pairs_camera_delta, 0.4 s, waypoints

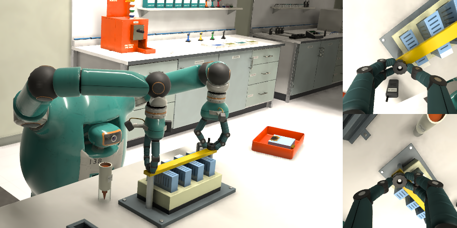R -55 145 1300, -8 95 30, -18 -31 93, 22, tips 0 -22 145, 12 18 146, -12 17 146. L 130 98 1492, -7 95 30, -98 -2 -18, 22, tips 0 22 144, 12 -17 145, -12 -18 146. Base. Camera 676, 7 -95 -30

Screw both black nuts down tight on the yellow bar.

R: position x=-1 y=-1 z=+0 rotation rx=-0.1 ry=+0.4 rz=+0.1 grip=-15 thumb thumb_x=+0 thumb_y=+34 thumb_z=-18 index index_x=+0 index_y=-27 index_z=-12 middle middle_x=+0 middle_y=-24 middle_z=-11 | L: position x=+0 y=-1 z=-1 rotation rx=-0.2 ry=+0.5 rz=+0.2 grip=-15 thumb thumb_x=+0 thumb_y=-32 thumb_z=-18 index index_x=+0 index_y=+24 index_z=-11 middle middle_x=+0 middle_y=+27 middle_z=-12 | base forward=+0 left=+0 turn_left=+0.0
